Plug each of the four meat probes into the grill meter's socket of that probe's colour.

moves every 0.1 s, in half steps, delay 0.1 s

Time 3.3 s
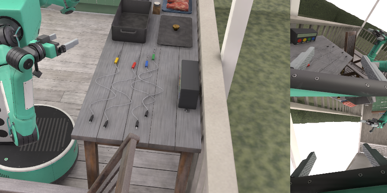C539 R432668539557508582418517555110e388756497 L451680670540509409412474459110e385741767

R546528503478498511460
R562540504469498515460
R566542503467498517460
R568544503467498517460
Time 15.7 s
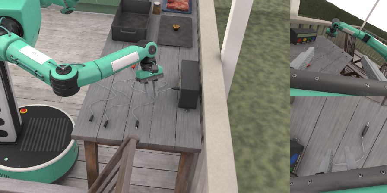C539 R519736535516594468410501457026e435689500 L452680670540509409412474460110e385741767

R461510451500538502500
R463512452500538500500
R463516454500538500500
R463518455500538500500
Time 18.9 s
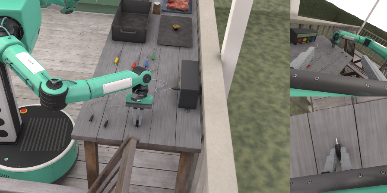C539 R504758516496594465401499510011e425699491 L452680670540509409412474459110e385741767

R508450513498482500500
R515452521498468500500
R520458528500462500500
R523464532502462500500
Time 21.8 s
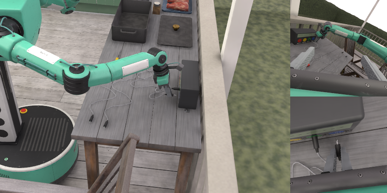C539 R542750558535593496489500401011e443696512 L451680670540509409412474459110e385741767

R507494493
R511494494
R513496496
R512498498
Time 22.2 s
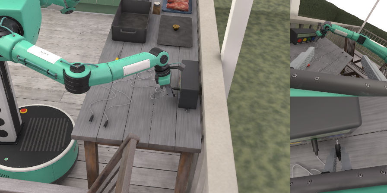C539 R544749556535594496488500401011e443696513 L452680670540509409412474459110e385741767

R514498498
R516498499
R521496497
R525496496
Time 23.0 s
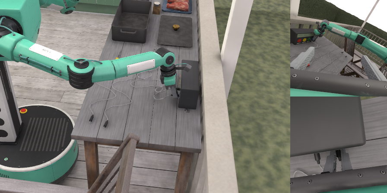C539 R549750556532595496489500401011e447696520 L451680670540509409412475460110e385741767

R496496497
R494496499
R494494499
hold
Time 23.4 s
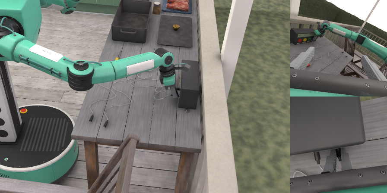C539 R549750556535594496488500401011e446696518 L452680670540509409412474459110e385741767

hold
R496494499500500500516
hold
R496496499
hold
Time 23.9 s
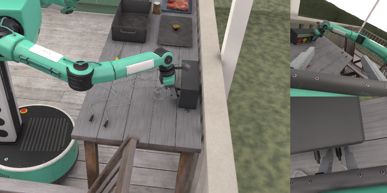C539 R548749556535594496488500401027e446696517 L451680670540509409412474459110e385741767

R496496499500502500500
R486478498500504500500
R475458494500508500500
R458454487500520500500
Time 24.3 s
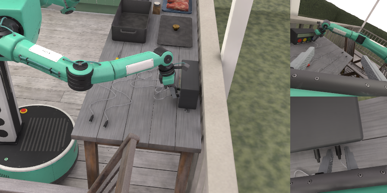C539 R547748556535594495487500401027e445695516 L452680670540509409412474459110e384741767

R446460481500532500500
R439470476500536500500
R439472474500538500500
R438478470500540500500
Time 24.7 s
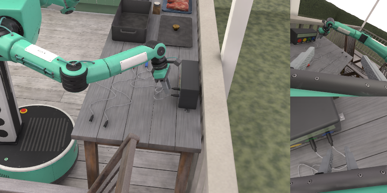C539 R537740553534593488468500405027e441691508 L451680670540509409412474460110e384741767

R436482467500540502500
R437490466500538502500
R437492466500538500500
R435496463500538500500
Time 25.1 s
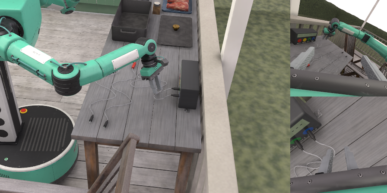C539 R525736546529593479442500418027e435689501 L451680670540509409412474460110e385741767

R435496461500538502500
R437498462500540502500
R439498464500540500500
R437500464500538500500
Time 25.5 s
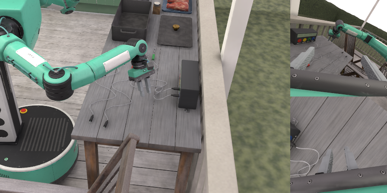C539 R511735538522593472422500438027e429689493 L451680670540509409412474460110e385741767

R437500462500538502500
R437500462500538502500
R437500464500538500500
R435502465500540500500e466498472
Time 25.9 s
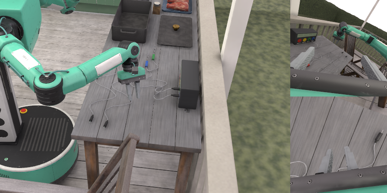C539 R498736531514593467407500462027e422690487 L451680670540509409412474460110e385741767

R435506465498540502500
R437508466498538502500
R438512468500538500500
R438516468500538500500
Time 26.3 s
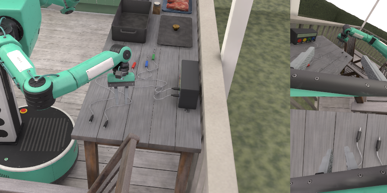C539 R485737523504593464400500490027e414690481 L451680670540509409412474460110e385741767

R438520470500538502500
R447522475500534502500
R458518481500528500500
R475510490500516500500
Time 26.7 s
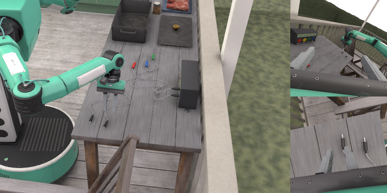C539 R473742517494593464402500517027e406692476 L451680670540509409412474460110e385741767

R490502496
hold
hold
R500524498
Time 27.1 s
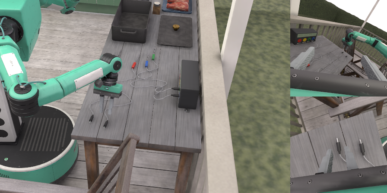C539 R470743516491593465403500524027e404692475 L452680670540509409412474459110e385741767

R501548494
R499556494
R501550496
R498542500
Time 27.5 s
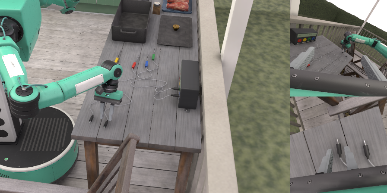C539 R470753514491593465403500524027e404695475 L452680670540509409412474459110e385741767

R498532500
R498518500
hold
hold
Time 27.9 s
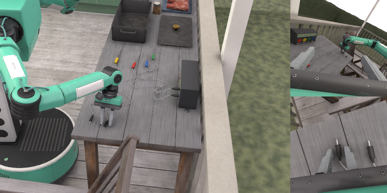C539 R470759514491593465403500524027e404697475 L452680670540509409412474459110e385741767

hold
R498498500500500500473
hold
hold
hold
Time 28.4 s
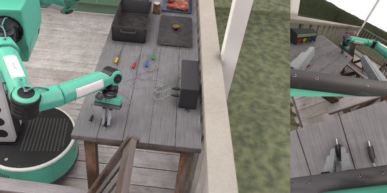C539 R470759514491593465403500524011e404697475 L452680670540509409412474459110e385741767

R500486502
R503466507
R513450518500490500500e519484509
R529444535500476500500e534482518
R542446551500466500500e547482526
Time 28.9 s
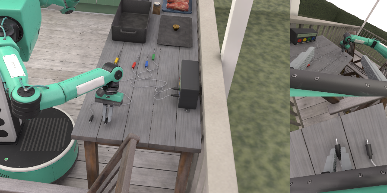C539 R472753516492593465402500522011e405695476 L451680670540509409412474459110e385741767

R547454558500464500500
R551462563500462500500
R552474567500462500500
R554484567500462498500
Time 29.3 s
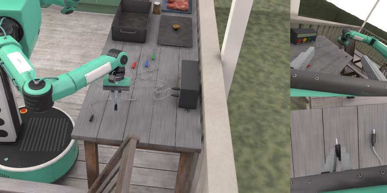C539 R482743528501593464400499496011e416692482 L452680670540509409412474459110e385741767

R556492570502462498500
R556496570502462500500
R556498570500462500500
R554500569500464498500
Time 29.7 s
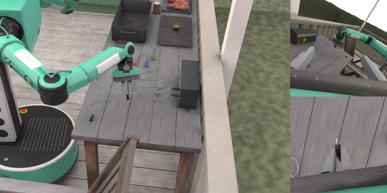C539 R494741542510593466405499468011e427692491 L452680670540509409412474459110e385741768

R554500569502464498500
R555498572502462500500
R555498572502462500500
R556498570500462498500
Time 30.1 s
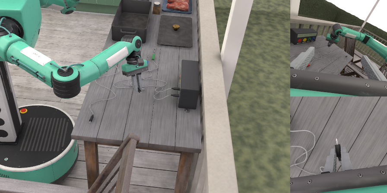C539 R506742557519594470417499444011e436692502 L451680670540509409412474459110e385741768

R556498570500462498500
R553498571502462498500
R553498571502462498500
R554498569502462498500
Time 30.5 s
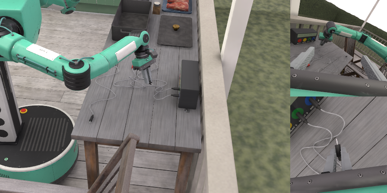C539 R518742572526594477436499423011e444691514 L452680670540509409412474459110e385741768

R553498571500462500500
R556500570500464500500
R559506564502464498500
R560516552502464498500
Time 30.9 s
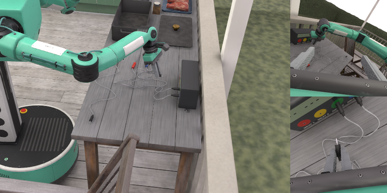C539 R530742587531594485459499409011e450691527 L452680670540509409412474459110e385741768

R559524536502466498500
R550526518500472498500
R538526506500480498500
R522518500500486500500
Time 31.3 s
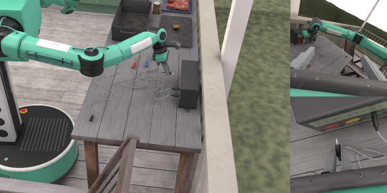C539 R543746596534594494482500402011e454694538 L452680670540509409412474459110e385741768

R509508497
hold
R498498498
hold
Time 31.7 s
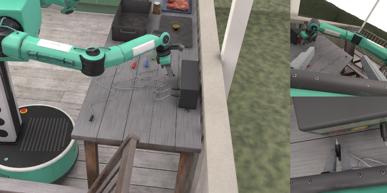C539 R546749596534594496489499401011e454695541 L452680670540509409412474459110e385741768

hold
hold
hold
R505498497502500498500
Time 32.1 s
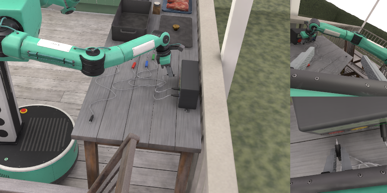C539 R546749596534594496489499401011e454695541 L452680670540509409412474459110e385741768

R511498494503500496500
R511498494
R509498495
R509498497
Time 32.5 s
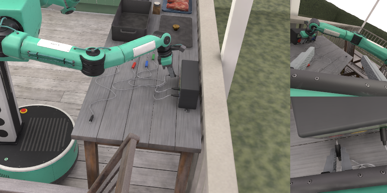C539 R548749596535594497489501401011e455696541 L452680670540509409412474459110e385741768

R506498499500500498500
R506498499
R505498497
hold
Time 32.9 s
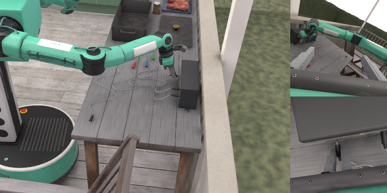C539 R550749595535593497489501401011e455696543 L451680670540509409412474460110e385741768

hold
hold
R509496497
R517496497
R523496496498502500500
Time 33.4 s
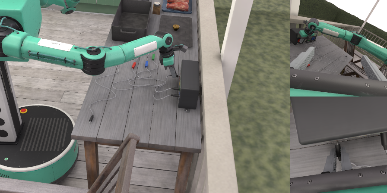C539 R551749595535594497489501401011e455696544 L451680670540509409412474459110e385741768

R527496494
R525496494
R515494496
R505492497501500492500
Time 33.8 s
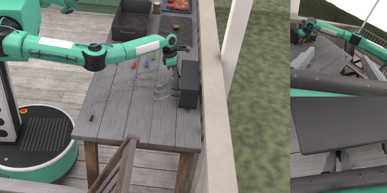C539 R553750595532595496488499401011e456696550 L451680670540509409412474460110e385741767

R494494497
R492494499
hold
hold
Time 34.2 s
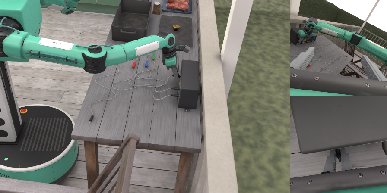C539 R553750595535594496488500401011e456696546 L452680670540509409412474459110e385741768

hold
R494492499500500500516
hold
hold
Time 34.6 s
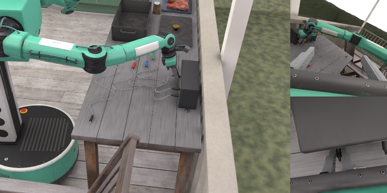C539 R553749595535593496488500401025e456695546 L452680670540509409412474459110e385741768

hold
R496498497
R485478494500502500500
R470458487500506500500
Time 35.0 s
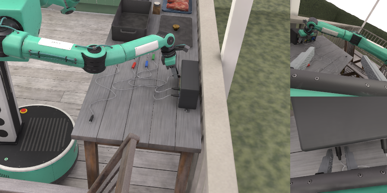C539 R553749595535593496488500401027e455695546 L452680670540509409412474460110e385741768

R449454467500516500500
R427460448500526500500
R416466432500532500500
R414470429500534502500
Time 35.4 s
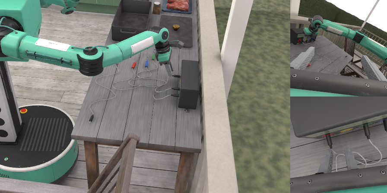C539 R543741589535593492477500403027e453691533 L451680670540509409412474460110e385741768

R415478426500534502500
R415484422500536502500
R418492416500536502500
R421496414500536502500
